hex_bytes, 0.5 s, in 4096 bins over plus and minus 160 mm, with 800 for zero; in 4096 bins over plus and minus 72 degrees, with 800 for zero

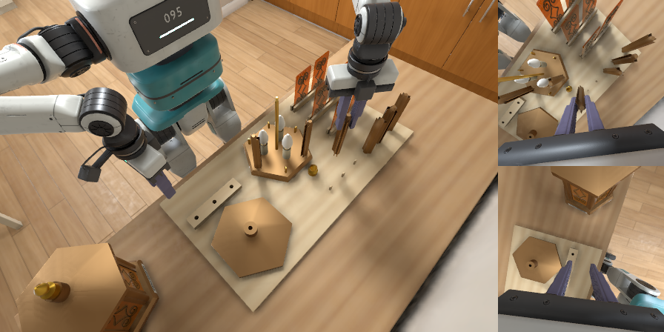R -255 567 296, 0 100 0, -79 0 62, 44. L 195 550 446, 0 100 0, 100 0 6, 20. Base. Camera 781, -7 85 52, 100 8 0

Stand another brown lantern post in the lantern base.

800800800800800800A8976F30B7FB7FD7FEE12EC9800800800
